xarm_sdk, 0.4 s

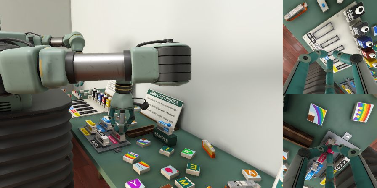R 394 -126 56, -2 2 -100, -100 -1 2, 12, tips 0 -14 146, 12 7 146, -13 7 146. L 396 383 129, 0 0 -100, 100 -2 0, 17, tips 0 16 147, 14 -8 147, -14 -9 146. Base. Camera 42 -746 390, 56 79 -26, 82 -56 5
right.set_servo_cartesian([394.3, -125.7, 55.9, 179.1, 1.4, -89.3])
right.set_gripper_position(74)
right.move_thumb(0.0, -14.2, 145.8)
right.move_index(11.9, 6.6, 146.0)
right.move_middle(-12.8, 7.0, 146.1)
left.set_servo_cartesian([395.6, 383.1, 128.9, 179.9, 0.1, 89.1])
left.set_gripper_position(101)
left.move_thumb(0.0, 16.5, 146.7)
left.move_index(14.5, -8.3, 146.7)
left.move_middle(-13.9, -8.5, 146.4)
base.move(0.0, 0.0, 0.0)

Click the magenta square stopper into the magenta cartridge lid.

right.set_gripper_position(116)
right.move_thumb(0.0, -18.6, 146.1)
right.move_index(15.7, 8.9, 146.2)
right.move_middle(-16.6, 8.8, 146.3)
left.set_servo_cartesian([395.6, 383.2, 128.8, 179.9, 0.0, 89.1])
left.set_gripper_position(102)
left.move_thumb(0.0, 16.2, 146.6)
left.move_index(14.2, -8.6, 146.4)
left.move_middle(-13.8, -8.6, 146.4)
